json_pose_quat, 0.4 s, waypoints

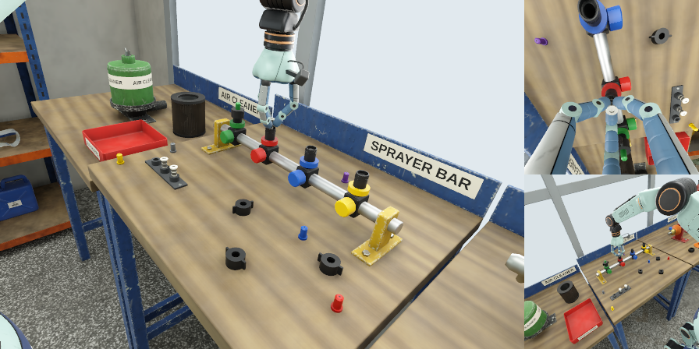R 588 114 142, 0 0 -100, -72 70 0, 6, tips 0 -11 146, 9 5 146, -10 6 146. Base. Camera 94 -353 395, 62 60 -50, 73 -68 8
{"arm": {"position": [0.588, 0.114, 0.142], "rotation": [0.002, 0.389, -0.921, -0.002], "gripper": 0.006, "thumb": [0.000, -0.011, 0.146], "index": [0.009, 0.005, 0.146], "middle": [-0.010, 0.006, 0.146]}, "base": [0.000, 0.000, 0.000]}

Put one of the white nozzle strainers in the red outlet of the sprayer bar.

{"arm": {"position": [0.588, 0.114, 0.139], "gripper": 0.000, "thumb": [0.000, -0.002, 0.141], "index": [-0.004, -0.002, 0.138], "middle": [0.002, -0.001, 0.139]}}
